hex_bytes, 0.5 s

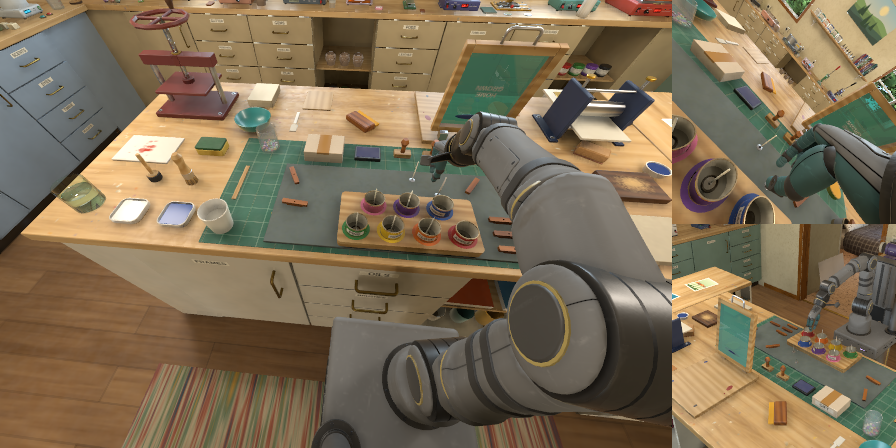R 238 419 452, 2 100 4, 10 -4 99, 8, tips 12 25 105, 13 53 106, 6 37 62. Base. Head 6 54. Camera 572, 0 81 58, 100 0 0

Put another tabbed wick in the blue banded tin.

851C839988758227FFE5E800800800800800800800800800800800800800800
